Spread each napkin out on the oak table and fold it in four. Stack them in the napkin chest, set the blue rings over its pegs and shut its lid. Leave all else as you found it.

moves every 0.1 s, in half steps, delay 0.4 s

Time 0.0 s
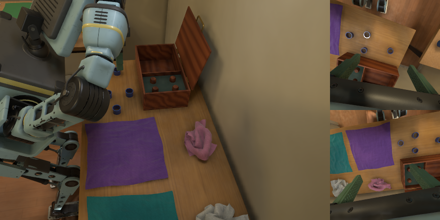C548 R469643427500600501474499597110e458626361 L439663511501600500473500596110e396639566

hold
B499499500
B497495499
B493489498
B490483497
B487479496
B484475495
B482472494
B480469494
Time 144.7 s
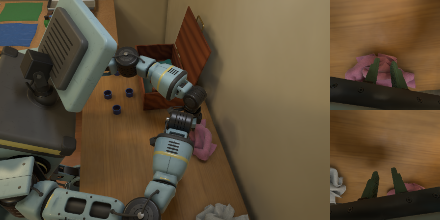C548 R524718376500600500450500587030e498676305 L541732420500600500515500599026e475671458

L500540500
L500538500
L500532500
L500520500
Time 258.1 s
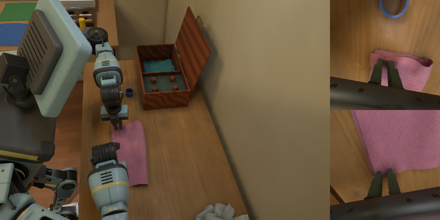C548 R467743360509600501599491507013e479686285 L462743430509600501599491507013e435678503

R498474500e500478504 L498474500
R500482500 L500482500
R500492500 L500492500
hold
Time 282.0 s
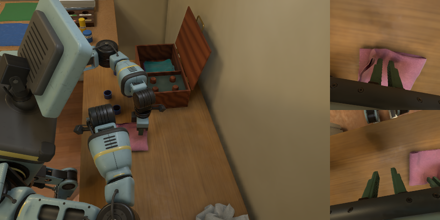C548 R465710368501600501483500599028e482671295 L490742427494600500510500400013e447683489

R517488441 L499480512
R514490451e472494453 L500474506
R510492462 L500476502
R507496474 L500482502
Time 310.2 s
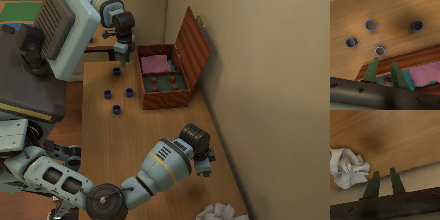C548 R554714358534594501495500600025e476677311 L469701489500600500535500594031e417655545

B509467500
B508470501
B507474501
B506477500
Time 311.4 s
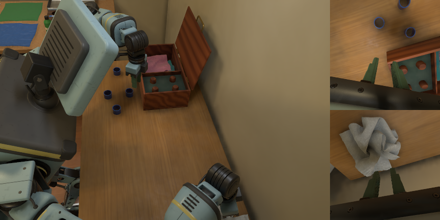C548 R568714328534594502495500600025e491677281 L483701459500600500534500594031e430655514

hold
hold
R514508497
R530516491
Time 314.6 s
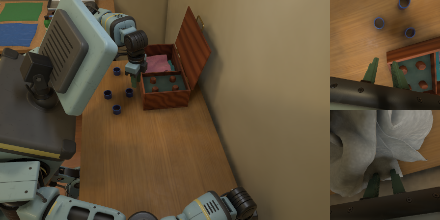C548 R589744326534594502494500600025e498689302 L483701460500600500534500594031e430655514

R482506543500490500500
R480506541500490500500
R478506541500490502500
R478506541500488502500
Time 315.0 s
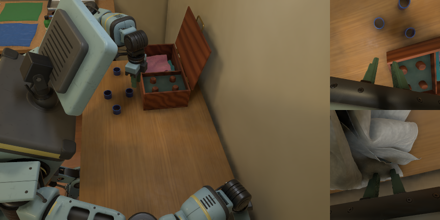C548 R586744336534594505486500599025e497690301 L483701460500600500534500594031e430655514

R478506541500488500500
R476506539500488500500
R474506539500488502500
R472506539500486502500
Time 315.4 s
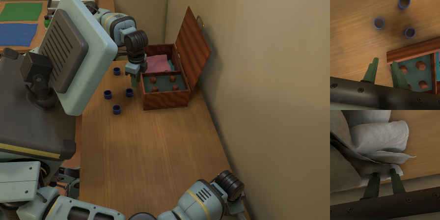C548 R582744344534594507479500598025e497690301 L483701460500600500534500594031e430655514

R470506539500486502500
R470506535500488500500
R468506535500488500500
R466506536500486502500
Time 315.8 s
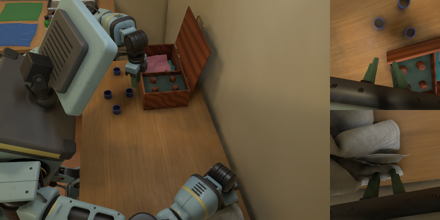C548 R577744352533594511470500595025e497691301 L483701460500600500534500594031e430655514

R466506536500486502500
R466506536500486502500
R466506534500486502500
R466506534500486502500
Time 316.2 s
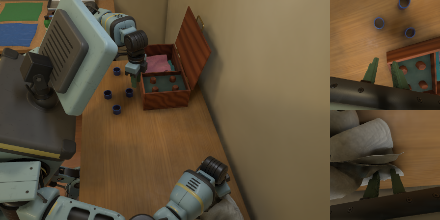C548 R570744360532594514461500592025e497691300 L483701460500600500534500594031e430655514

R466506534500488500500
R466506536500488500500
R466506536500488502500
R466506534498488502500
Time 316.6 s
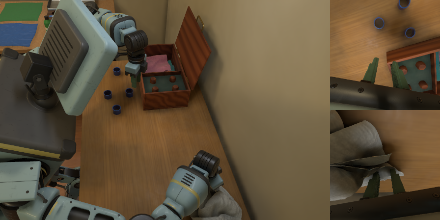C548 R564744367530594517452500587025e497692300 L483701460500600500534500594031e430655514

R466506534498490502500
R466506534500490502500
R466506534500490500500
R466506532500490500500
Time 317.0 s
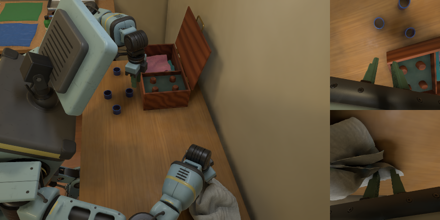C548 R557744375529594519444500583025e497692302 L483701460500600500534500594031e430655514

R466506532500488502500
R466506534500488502500
R466506534500490500500
R466506534500490500500
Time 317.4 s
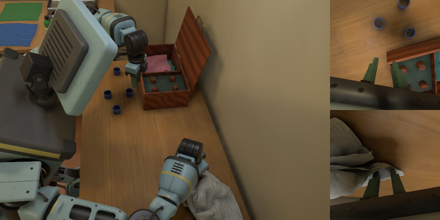C548 R550744382527594521438500579025e498692304 L483701460500600500534500594031e430655514

R466506534500490502500
R466506534500490502500
R466506534500490500500
R468506535498490500500
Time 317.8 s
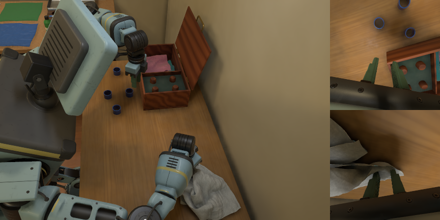C548 R543744391525594524431500573025e498693307 L483701460500600500534500594031e430655514

R470506537498490502500
R470506539500490502500
R472506537500492500500
R472506537500492500500
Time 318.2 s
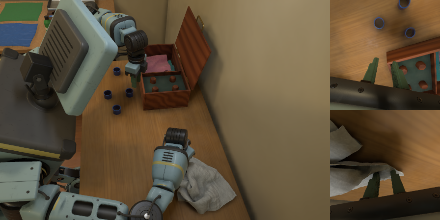C548 R536744398524594525426500567025e499693311 L483701460500600500534500594031e430655514

R472506539500492500500
R474506539500494502500
R476506537500494502500
R478504533500494500500
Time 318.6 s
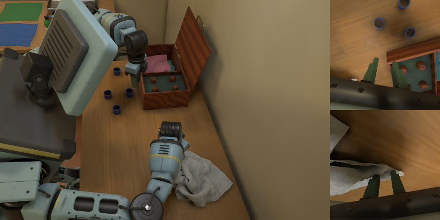C548 R531744405522594527422500563025e499693317 L483701460500600500534500594031e430655514

R483504527
R487504519500496500500
R491504512
hold
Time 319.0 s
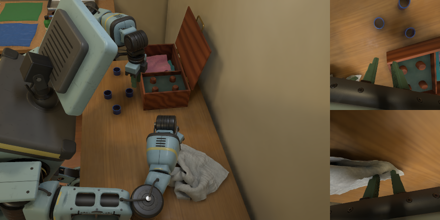C548 R526744413521594528420500559025e499694323 L483701460500600500534500594031e430655514

hold
R500504500
R500502500500500500509
R498484494498502502500
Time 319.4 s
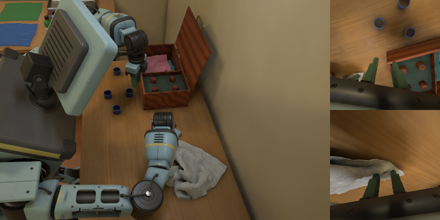C548 R524744416520594528419500558025e499694325 L483701460500600500534500594031e430655514

R497462488498506502500 L502500500
R499448482498512502500 L504500500500502500500
R505448474496516504500 L506500500
R511452468496522506500 L508502498500502500500
R518456463496528504500 L510502494500504500500
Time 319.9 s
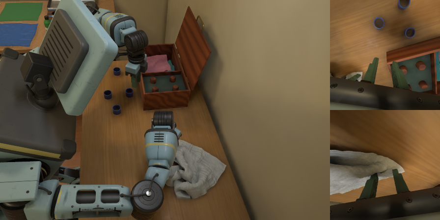C548 R524740415520594527420500560034e499691325 L483701460500600500534500594031e430655514

R522460455496532504500 L511504488
R526462453496532506500 L513504487500502500500
R528466451496532506500 L515506485500504500500
R530472449496532506500 L515506483
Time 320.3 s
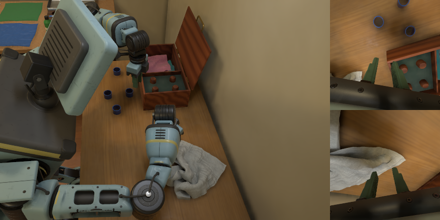C548 R527728407521596520433500574034e500685322 L485701459500600500537500593031e432655514

R530478451496530506500 L515506481500502500500
R530478453496530506500 L517506479500504500500
R528482457496530506500 L519508479
R526486459498532506500 L519510477500504500500
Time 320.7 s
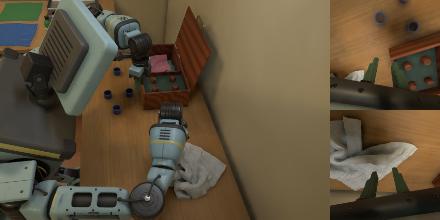C548 R532721397521597513451499587034e500680317 L488702456500600500538500592031e435655511

R528486459498532506500 L521512473500506500500
R532486459500530506500 L525514469498506498500e527496477
R532488459500530508500 L528516467498506498500
R530492459500530508500 L530516463500506500500
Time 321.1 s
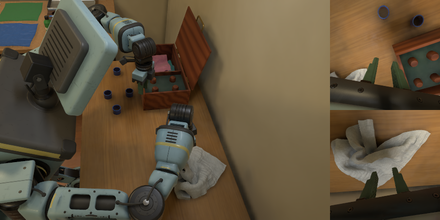C548 R538717387518598506473499596034e500678314 L492704451500600500541500591031e441654508

R530492463500530506500 L532520459500506500500
R532492465500532506500 L534524458500506500500
R527492471498532506500 L534526458500506500500
R523496477498530508500 L536526456500506500500
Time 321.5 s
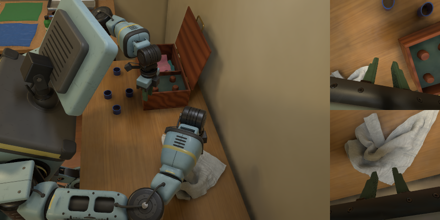C548 R545714377513599502499499600034e500676312 L499708442500600500546500589031e448654502

R519498483500530506500 L536528456500506498500e536506458
R517500487502530506500 L536534454500506498500
R512504491502530506500 L536540452500506500500
R510508492502530504500 L538546452500506500500
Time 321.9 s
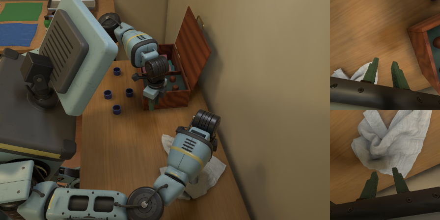C548 R551713371508600499520500598034e500675313 L505712434499600500549500587031e457657493

R510508494502526504500 L538550454500506498500
R508508496502524504500 L534548456498506498500
R504506500502520504500 L528538463e522518461
R502506500502514502500 L521528473500502500500
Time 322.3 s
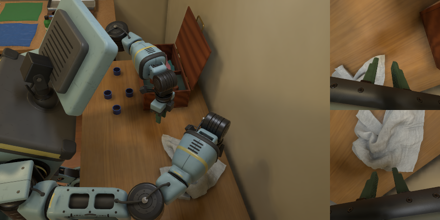C548 R554714369503600499542500591034e500675315 L514721423499600500553500585031e465661482

L511516484
R500502498500502500500
hold
hold
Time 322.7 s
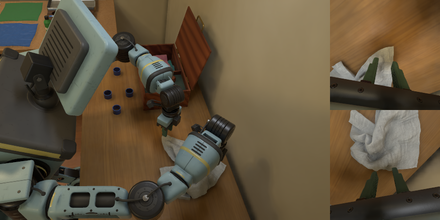C548 R555715368500600500556500583034e500675317 L520730415500600500556500583031e471665473

hold
L500516504500500500496
L498534506
L496540508
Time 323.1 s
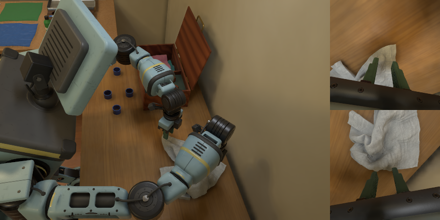C548 R555715368500600500556500583034e500676317 L520731414500600500556500583031e471666472

L496536506
L498522504
hold
L500500500
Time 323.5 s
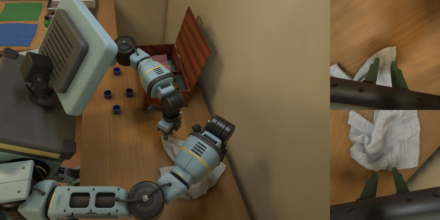C548 R555716368500600500556500583034e500676317 L520737416500600500556500583027e471669473

hold
L500502500
L500512500
L500522500
L500526500
L500524500
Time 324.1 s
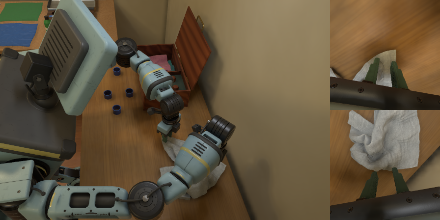C548 R555715368500600500556500583034e500676317 L520739416500600500556500583027e471671474

L500514500
hold
hold
L500504500500500500494
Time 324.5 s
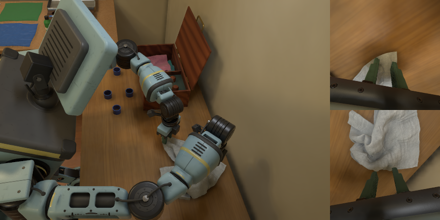C548 R555716368500600500556500583034e500676317 L520744416500600500556500583027e472674473

hold
L500506500500500500494
Le500494498
L498506500500500502495
